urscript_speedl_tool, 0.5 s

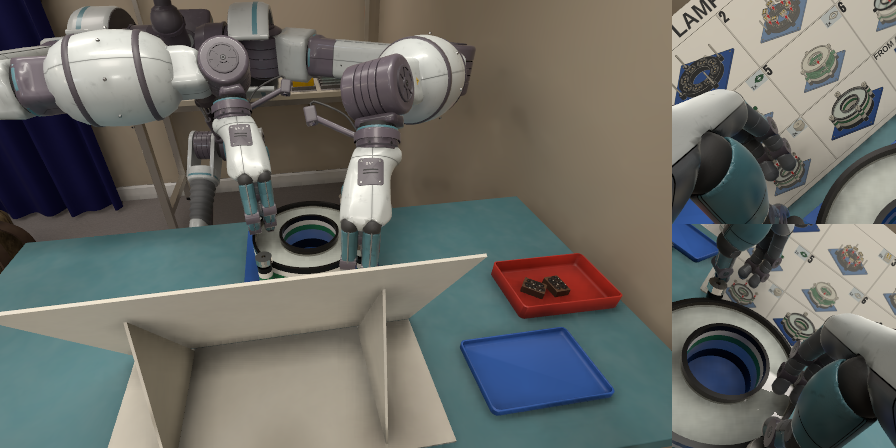R -141 382 561, 0 100 0, 22 0 -98, 27, tips 27 39 152, 34 86 155, 9 87 154. L 29 384 432, 0 100 -1, 5 1 100, 30, tips 8 -36 150, 34 -86 154, 9 -87 154. Base. Camera 482, -1 59 81, 100 2 0

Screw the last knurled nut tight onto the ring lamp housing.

speedl(in_tool([0.000, -0.032, 0.001, 0.00, 0.00, 0.00]), a=5) # right
rq_move(167) # right
set_thumb([-0.009, -0.017, 0.002]) # right
set_index([0.000, 0.000, 0.000]) # right
set_middle([0.000, 0.000, 0.000]) # right
speedl(in_tool([-0.002, 0.030, 0.000, 0.00, 0.00, 0.00]), a=5) # left
rq_move(161) # left
set_thumb([0.013, 0.018, 0.003]) # left
set_index([0.000, 0.000, 0.000]) # left
set_middle([0.000, 0.000, 0.000]) # left
set_base([-0.001, -0.001, -0.002])
